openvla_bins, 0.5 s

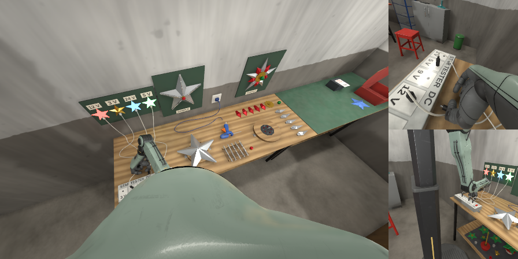R -342 291 886, 25 76 61, -94 33 -4, 10, tips 22 36 129, 23 77 130, 8 52 90, -13 48 80. Base. Camera 916, 0 -56 -83

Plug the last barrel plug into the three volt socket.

139 129 139 126 122 133 21 128 128 128 128 128 128 128 128 128 128 128 128 128 128 128
